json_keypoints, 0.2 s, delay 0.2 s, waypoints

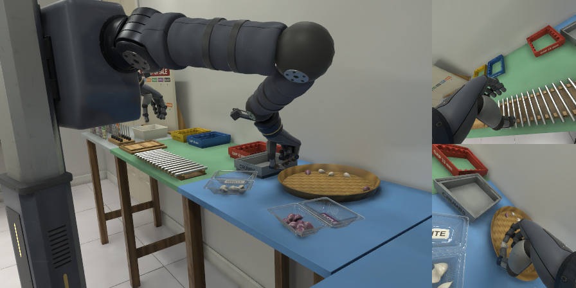R 426 -326 60, 0 -1 -100, 100 -8 0, 4, tips 18 33 106, 19 59 108, 7 44 64, -9 41 57, -21 41 52. L 420 220 185, 0 0 -100, -100 0 0, 60, tips 15 -10 124, 21 -84 125, 4 -84 125, -12 -85 122, -27 -87 109. Camera -387 -807 352, 73 65 -22, 66 -75 -5
{"right": {"points": [426.1, -325.2, 179.5, 414.4, -325.0, 59.5, 438.0, -326.8, 59.5], "thumb": [17.6, 33.0, 106.2], "index": [18.6, 59.3, 108.1], "middle": [6.6, 43.8, 64.0], "ring": [-9.5, 41.1, 57.3], "little": [-21.3, 40.6, 52.0]}, "left": {"points": [420.3, 220.0, 304.8, 380.3, 219.7, 184.8, 459.9, 219.9, 184.7], "thumb": [15.1, -9.7, 124.3], "index": [21.0, -84.4, 125.5], "middle": [4.1, -84.3, 125.4], "ring": [-12.4, -85.3, 121.7], "little": [-27.5, -86.9, 108.8]}}

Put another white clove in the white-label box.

{"right": {"points": [384.7, -291.9, 178.5, 374.3, -293.6, 58.5, 394.4, -289.3, 58.5], "thumb": [18.5, 35.7, 104.8], "index": [19.4, 54.4, 105.7], "middle": [6.6, 44.9, 63.2], "ring": [-10.5, 42.0, 56.5], "little": [-21.1, 40.6, 51.8]}, "left": {"points": [420.4, 219.1, 304.9, 380.4, 218.8, 184.9, 460.1, 219.0, 184.8], "thumb": [15.2, -9.4, 124.3], "index": [20.9, -84.6, 125.5], "middle": [4.1, -84.2, 125.4], "ring": [-12.5, -85.1, 121.7]}}
